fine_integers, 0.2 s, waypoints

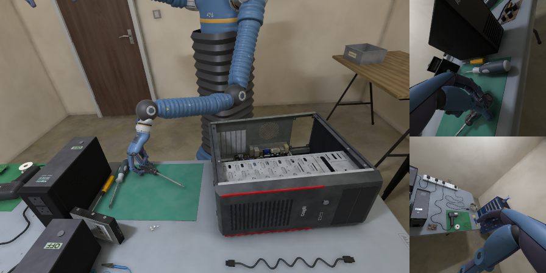R 871 11 627, 0 0 -100, 100 0 0, 116, tips 15 -27 139, 23 111 142, 6 111 142, -11 111 137. L 844 376 20, -7 16 -99, -97 -22 3, 29, tips 14 -19 145, 24 -63 142, 6 -63 142, -9 -34 62. Camera 1057 1096 598, -50 -67 -55, -76 64 -9
87051,1140,62696,22171,22192,14,11620,1503,-2702,13872,2305,11070,14223,606,11096,14214,-1055,11150,13746,84377,37609,1968,-23877,19049,2334,2928,1440,-1878,14523,2378,-6292,14177,602,-6320,14206,-856,-3378,6155

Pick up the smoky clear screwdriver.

87074,1163,62681,22169,22192,10,11620,1502,-2701,13873,2305,11069,14224,607,11094,14215,-1056,11148,13747,84387,37569,2337,-23882,19043,2337,1445,1647,-4158,14417,2180,-5192,13801,604,-5019,13604,-857,-3381,6111
